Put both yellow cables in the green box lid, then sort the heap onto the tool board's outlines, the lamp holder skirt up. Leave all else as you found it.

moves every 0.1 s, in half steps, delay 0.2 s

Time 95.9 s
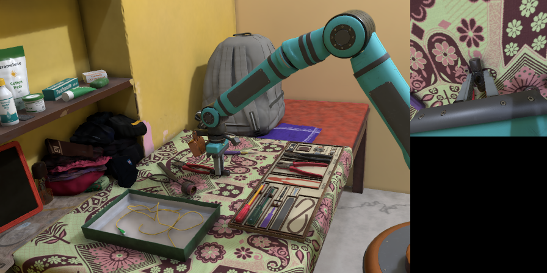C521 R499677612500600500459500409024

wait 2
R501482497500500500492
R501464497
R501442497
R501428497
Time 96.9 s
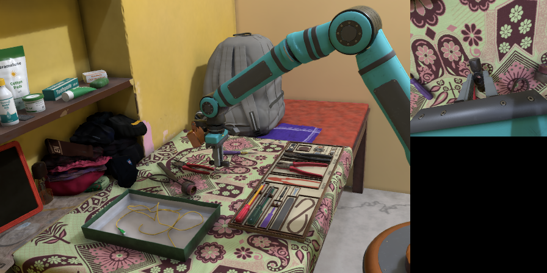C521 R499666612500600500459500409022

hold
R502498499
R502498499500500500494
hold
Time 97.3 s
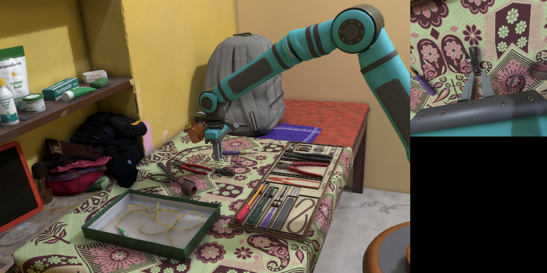C521 R499663612500600500459500409014

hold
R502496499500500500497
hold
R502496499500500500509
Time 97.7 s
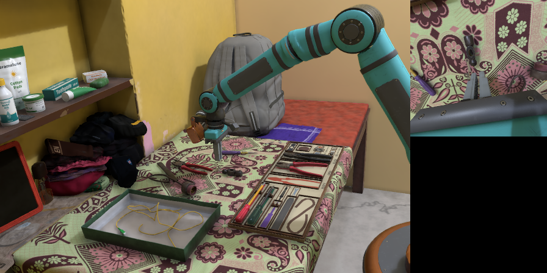C521 R499663612500600500459500409000

R507498497
R515498495500502500523
R530496493500504500500
R542496492501506502514
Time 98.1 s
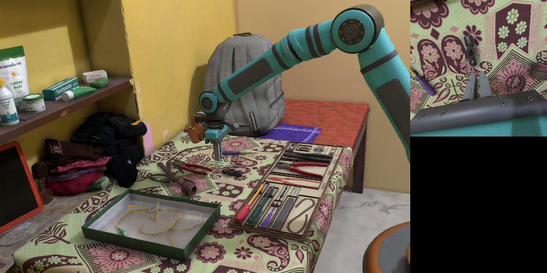C521 R499663612500600500459500409019

R550498490501506502500
R550498489501506502503
R542506491500506500500
R530518492
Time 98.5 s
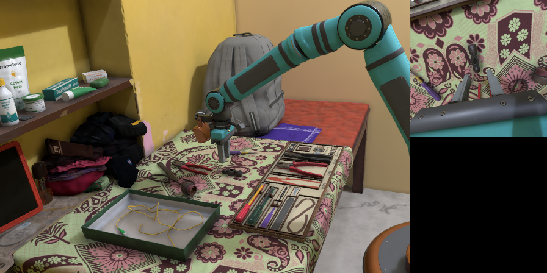C521 R506663611500600500455500410040

R516520496
hold
hold
hold
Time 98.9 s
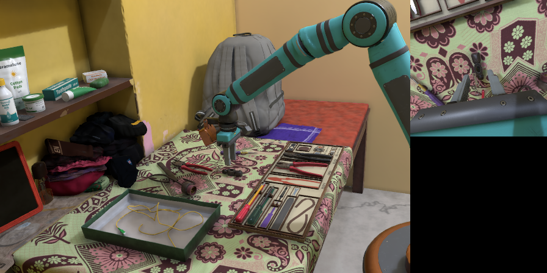C521 R510666610500600500454500411040

R504508498500502500495
R505522497500504500492
R505538497
R505546497500504500500
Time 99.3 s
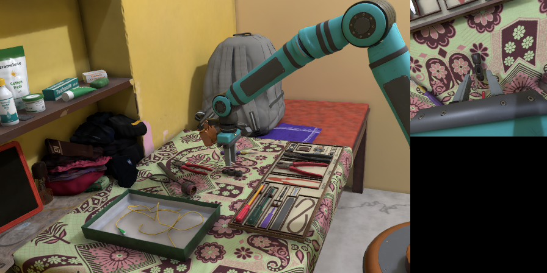C521 R510668610500600500453500412032

R503544496
R503536496
R501522497
R502508499
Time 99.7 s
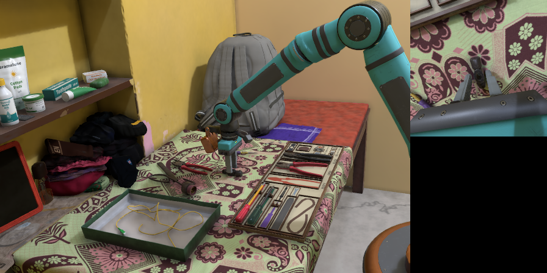C521 R511675609500600500452500412032

hold
hold
R502496499501500502468
hold
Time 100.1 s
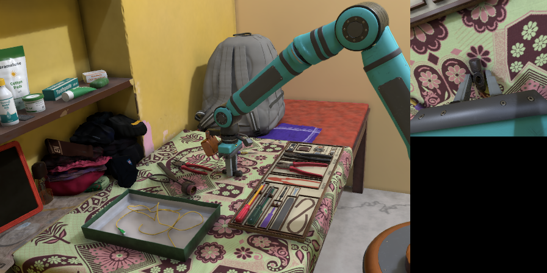C521 R511677609500600500452500413032

hold
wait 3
R500482500
R500466500501500497500
R500442500
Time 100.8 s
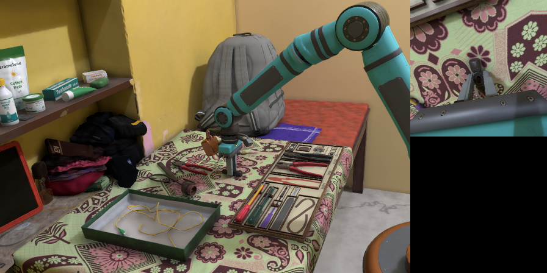C521 R511677609500600500452500413022

R502430499
R502432499500500500500
R503444501
R501462502
